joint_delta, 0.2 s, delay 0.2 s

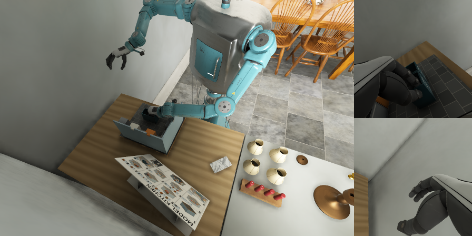R joints 80 76 -94 119 5 -48 89, 546 -361 302, 52 -5 -85, 85 -9 52, 56, tips 15 11 124, 24 82 126, 6 82 125. L joints 51 14 -69 67 70 -38 -15, 498 -45 85, -8 -23 -97, -56 81 -15, 0, tips 16 -38 124, 24 -51 126, 7 -52 125. Torso joints 391. Base. Camera 706 545 917, -30 -48 -82, -80 60 -6

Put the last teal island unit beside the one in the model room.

R500500500501499500501501t500500500i500501500m500500500 L516515504543472475555504t500503500i500497500m500497500 B500500500
